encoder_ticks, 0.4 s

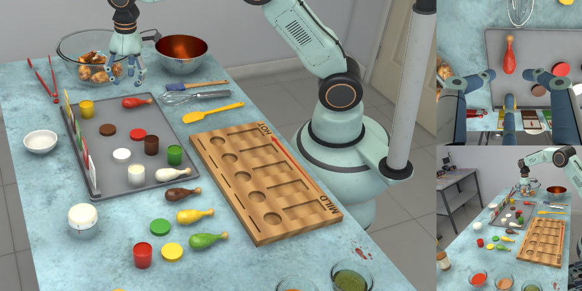R joints 31 28 72 6 72 -93, 483 -287 105, -1 1 -100, 49 87 1, 50, tips 0 -33 147, 28 16 146, -28 16 146. Torso joints 216. Base. Camera 822 978 871, -36 -71 -61, -91 41 7
2403,2372,2867,2114,2862,987,50,0,-33,147,28,16,146,-28,16,146,216,0,0,2048

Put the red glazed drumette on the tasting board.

2403,2383,2870,2113,2844,995,50,0,-33,147,29,17,146,-29,17,146,216,0,0,2048
